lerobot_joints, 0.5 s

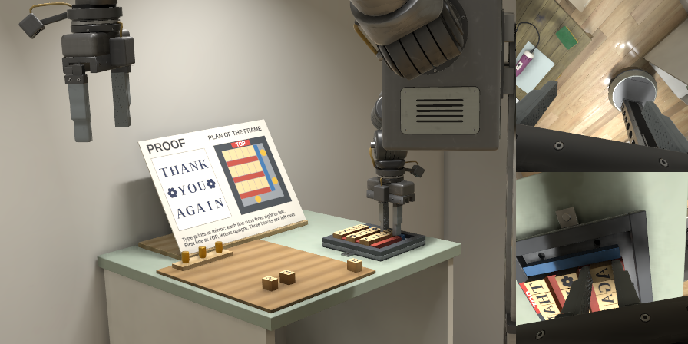R joints 60 87 -121 116 -32 -24 -132, 202 -523 42, 1 0 -100, -85 53 -1, 27. L joints -27 135 24 104 -68 34 131, 461 469 457, 0 0 -100, 0 -100 0, 110. Torso joints 906. Camera -31 1496 621, 26 -94 -21, -97 -26 -4
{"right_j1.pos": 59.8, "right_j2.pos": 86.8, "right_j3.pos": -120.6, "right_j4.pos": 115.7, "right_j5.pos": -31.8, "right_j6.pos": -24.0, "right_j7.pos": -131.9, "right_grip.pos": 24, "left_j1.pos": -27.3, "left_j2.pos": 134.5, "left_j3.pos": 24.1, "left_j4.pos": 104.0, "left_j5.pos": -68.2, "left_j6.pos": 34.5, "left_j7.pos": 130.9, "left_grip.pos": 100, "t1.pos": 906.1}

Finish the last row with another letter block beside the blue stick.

{"right_j1.pos": 59.7, "right_j2.pos": 86.3, "right_j3.pos": -120.6, "right_j4.pos": 115.3, "right_j5.pos": -31.8, "right_j6.pos": -23.9, "right_j7.pos": -131.6, "right_grip.pos": 0, "left_j1.pos": -27.3, "left_j2.pos": 134.5, "left_j3.pos": 24.1, "left_j4.pos": 104.0, "left_j5.pos": -68.2, "left_j6.pos": 34.5, "left_j7.pos": 130.9, "left_grip.pos": 100, "t1.pos": 906.1}
